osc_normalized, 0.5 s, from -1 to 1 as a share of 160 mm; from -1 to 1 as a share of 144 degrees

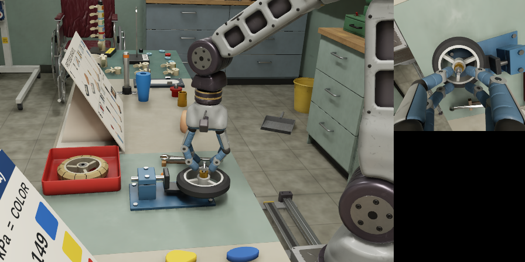R 608 -244 90, 0 0 -100, 96 -27 0, 21, tips 18 -18 146, 18 19 146, -18 19 147, -18 -19 147. Camera 805 630 551, -18 -90 -39, -98 18 4

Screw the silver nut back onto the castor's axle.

[0.107, 0.040, 0.001, -0.002, -0.003, 0.419, 0.67, 0.000, 0.000, 0.000, 0.000, 0.000, 0.000, 0.000, 0.000, 0.000, 0.000, 0.000, 0.000]
